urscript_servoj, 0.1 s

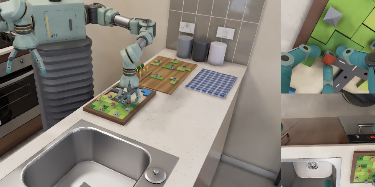R joints 100 48 -78 116 -123 131 113, 424 -224 233, 0 0 -100, 0 100 0, 142, tips 0 -82 147, 71 41 147, -71 41 147. L joints 87 31 -99 83 -120 95 -63, 567 178 35, 2 0 -100, 4 -100 0, 30, tips 0 24 147, 20 -11 147, -20 -12 147. Torso joints 419. Base. Camera 1512 -333 694, -74 45 -49, 50 87 5
servoj([1.7457, 0.8304, -1.3621, 2.0221, -2.1478, 2.2912, 1.9717]) # right
rq_move(0) # right
set_thumb([0.000, -0.082, 0.147]) # right
set_index([0.071, 0.041, 0.147]) # right
set_middle([-0.071, 0.041, 0.147]) # right
servoj([1.5252, 0.5380, -1.7224, 1.4536, -2.1010, 1.6500, -1.1004]) # left
rq_move(200) # left
set_thumb([0.000, 0.024, 0.147]) # left
set_index([0.020, -0.011, 0.147]) # left
set_middle([-0.020, -0.012, 0.147]) # left
set_torso([0.419])
set_base([0.000, 0.000, 0.0000])

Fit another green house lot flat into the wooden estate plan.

rq_move(198) # left
set_index([0.021, -0.011, 0.147]) # left
set_middle([-0.021, -0.012, 0.147]) # left
set_base([0.000, 0.000, -0.0002])
